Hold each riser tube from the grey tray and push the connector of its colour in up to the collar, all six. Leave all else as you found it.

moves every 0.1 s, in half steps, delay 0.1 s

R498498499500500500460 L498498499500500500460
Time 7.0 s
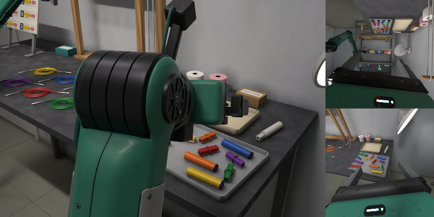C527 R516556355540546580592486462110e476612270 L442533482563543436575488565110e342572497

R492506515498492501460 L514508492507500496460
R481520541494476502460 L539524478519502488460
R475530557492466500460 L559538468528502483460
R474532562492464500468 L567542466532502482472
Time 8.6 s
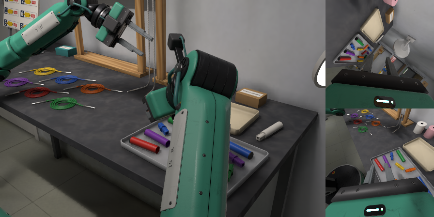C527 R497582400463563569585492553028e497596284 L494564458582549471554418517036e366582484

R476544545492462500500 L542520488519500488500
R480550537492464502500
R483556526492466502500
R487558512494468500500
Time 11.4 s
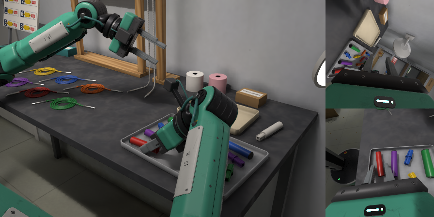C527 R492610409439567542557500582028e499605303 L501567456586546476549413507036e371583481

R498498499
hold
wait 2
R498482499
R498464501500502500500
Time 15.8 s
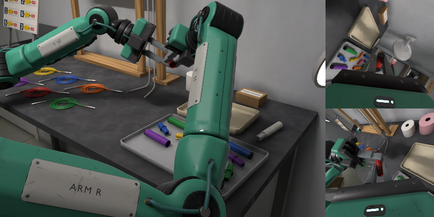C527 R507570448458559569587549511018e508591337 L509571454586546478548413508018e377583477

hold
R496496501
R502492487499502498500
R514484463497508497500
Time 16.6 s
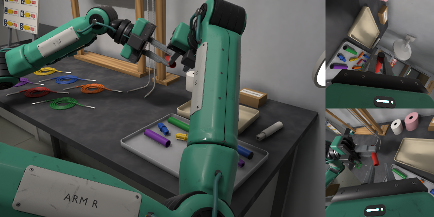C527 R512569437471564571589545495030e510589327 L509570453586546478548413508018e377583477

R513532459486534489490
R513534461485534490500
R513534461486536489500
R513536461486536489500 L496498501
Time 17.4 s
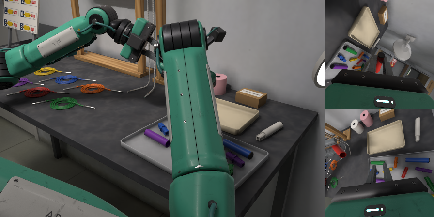C527 R518584419518578560578526443020e510586306 L509570454586546478548413508018e377583477

R513536459485534490500
R513536459486536489500e494510495
R511536459486536489500
R511538461485534492500
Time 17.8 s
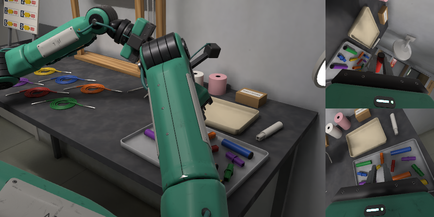C527 R522592410538582544561513422020e509586303 L509570454586546478548413508018e377583477

R509540468485534492500
R507544475486534489500
R502534485489526491500
R500516492
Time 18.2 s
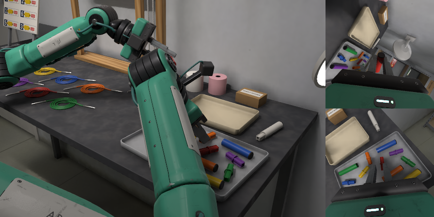C527 R524602404552582525541502409020e508588304 L509571454586546478548413508018e377583477

hold
hold
hold
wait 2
R501508502
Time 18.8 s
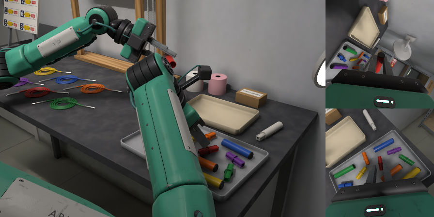C527 R524603403553582522539500408020e508589305 L509570454586546478548413508018e377583477

R504520505500502500500
R503526503
R500526500
R498520499
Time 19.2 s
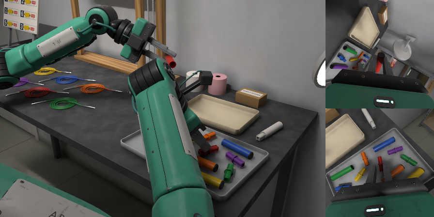C527 R525607404553582522538500407020e507591305 L509571454586546478548413508018e377583477

R498512501
R498504501
hold
hold
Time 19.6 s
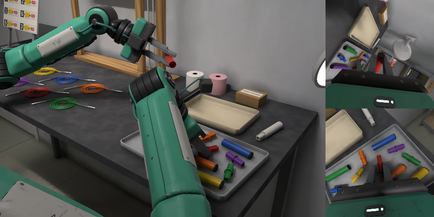C527 R525610404553582522538500407020e507592304 L509570454586546478548413508018e377583477

R498496499500500500480
hold
hold
hold
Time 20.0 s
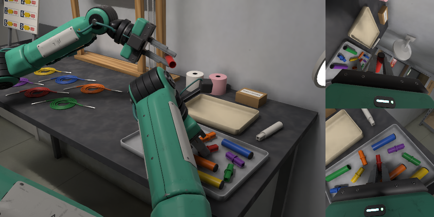C527 R525610404553582522538500407012e507592304 L509570454586546478548413508018e377583477

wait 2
R498482501
R496466501500498500500
R491454505503488503500
R488452508505476509500
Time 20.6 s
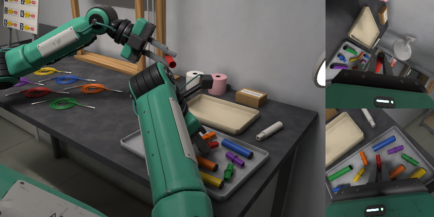C527 R525607404553582522538500408012e507591305 L509570454586546478548413508018e377583477

R486452510507468510500
R486456510508466512500
R484460511508464512500
R485462513508464512500
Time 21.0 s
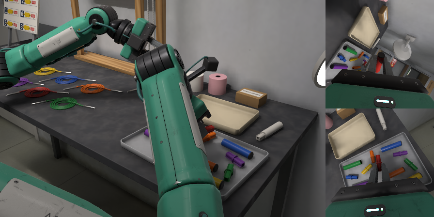C527 R523597406540584535557507418012e508586302 L509570454586546478548413508018e377583477

R483462513508464514500
R483462513506464515500
R481464514506464513500
R482464516508464512500
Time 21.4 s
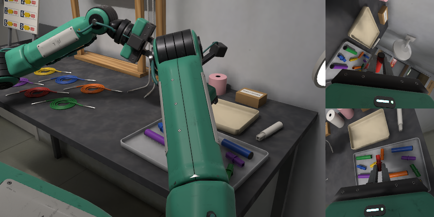C527 R520590409520585548575518436012e509583299 L509570454586546478548413508018e377583477

R482464516508464512500
R481464514508464514500
R482464516508466514500
R482464516508466512500
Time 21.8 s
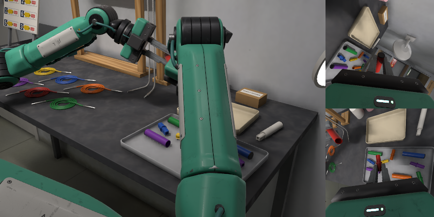C527 R516583413498583555587529460012e510583302 L509570454586546478548413508018e377583477

R482466516508464512500
R482466518508464512500
R483468520506464513500
R483468522506464513500
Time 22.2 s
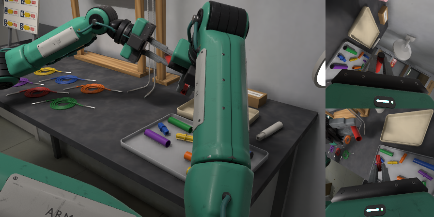C527 R513576416475579556591540485012e511583310 L509570454586546478548413508018e377583477

R483472526508466512500
R484476532507472510500
R489486539504484505500
R491494540501494502500
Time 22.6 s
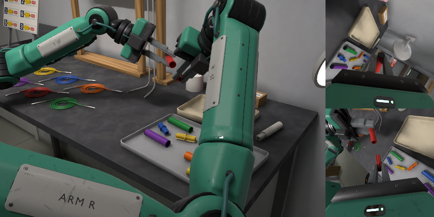C527 R510570422454573551587548510012e512583322 L509570454586546478548413508018e377583477

R491498534
R492498523
hold
R497498503
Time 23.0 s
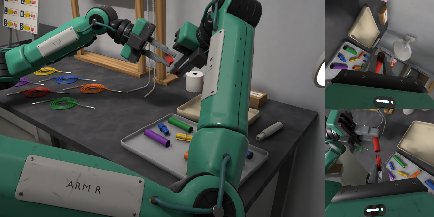C527 R509570429452572550586549512012e512583330 L509570454586546478548413508018e377583477

hold
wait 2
R500498500498500499500
R502498501496498499500
R499498504
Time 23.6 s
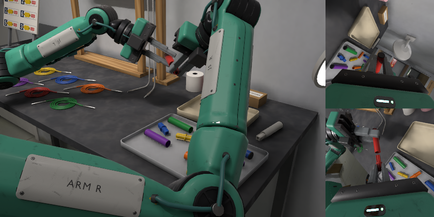C527 R509570430452573549586549512012e512583330 L509570454586546478548413508018e377583477

R496498507
hold
hold
hold
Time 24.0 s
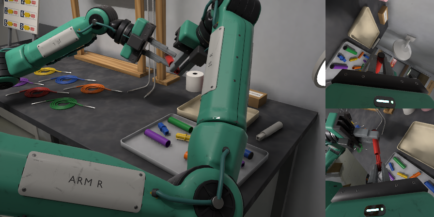C527 R509570431452573548586549512012e512582332 L509570454586546478548413508018e377583477

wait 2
R497496503
R495496506
R495496512
R496498514
R495498510
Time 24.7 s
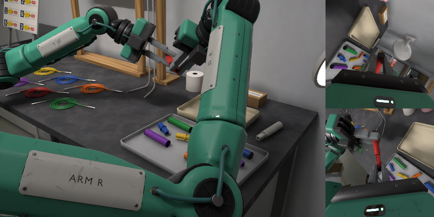C527 R509569432452573548586549512012e512582333 L509570454586546478548413508018e377583477

hold
hold
hold
R497498511
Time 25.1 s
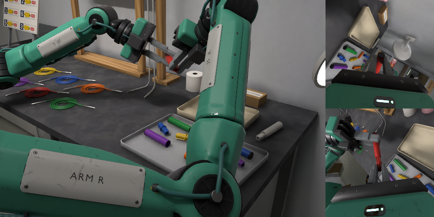C527 R509570434452573548586549512012e512582334 L509570454586546478548413508018e377583477

R495498524
R493498533
R491498534
R493496531502502499500
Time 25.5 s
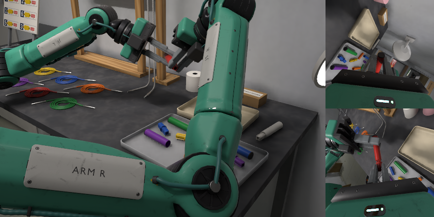C527 R508570438451574547586549512012e512581338 L509571455586546479548413509018e377583477

R491498528
R494498521
hold
R495498504
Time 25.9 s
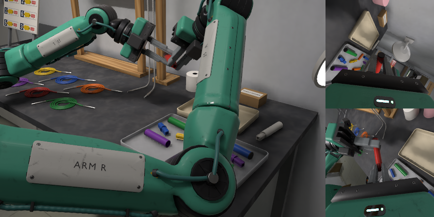C527 R508570441451574546586549512012e511580341 L509571456587546480548413509018e376583477

R495498491
R497498484
R499498482
R500498487
